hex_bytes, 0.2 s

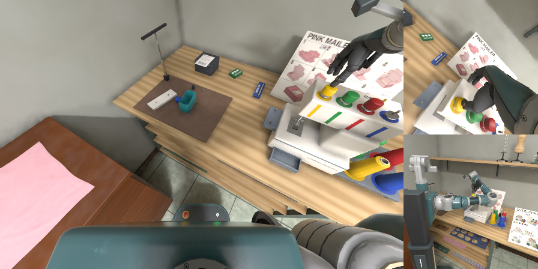R 392 250 351, -1 100 -1, 42 1 91, 47, tips 16 16 124, 23 78 125, 7 78 125, -10 40 66, -21 38 60. Base. Head 0 59. Camera 542, 0 86 52, 100 0 0

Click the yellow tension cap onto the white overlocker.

80A8027658008008007E5800800800800800800800800800800800800800800800800800800800800
